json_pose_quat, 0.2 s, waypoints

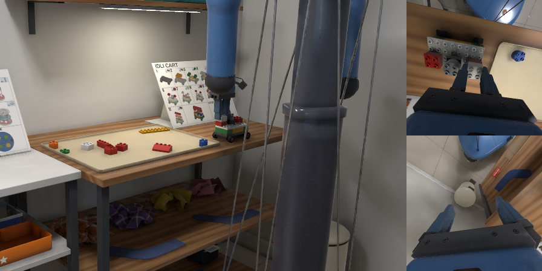R 324 -304 115, 0 0 -100, 34 94 0, 94. L 432 51 96, 0 0 -100, -41 91 0, 30. Base. Camera -1282 786 487, 90 -35 -25, -35 -94 4
{"right": {"position": [0.324, -0.304, 0.115], "rotation": [0.000, -0.171, -0.985, -0.001], "gripper": 0.094}, "left": {"position": [0.432, 0.051, 0.096], "rotation": [0.001, -0.212, 0.977, 0.000], "gripper": 0.030}, "base": [0.000, 0.000, 0.000]}

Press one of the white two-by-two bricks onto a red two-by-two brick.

{"right": {"position": [0.325, -0.304, 0.115], "rotation": [0.001, -0.171, -0.985, -0.001]}, "left": {"position": [0.432, 0.052, 0.095], "rotation": [-0.001, -0.212, 0.977, 0.002], "gripper": 0.045}}
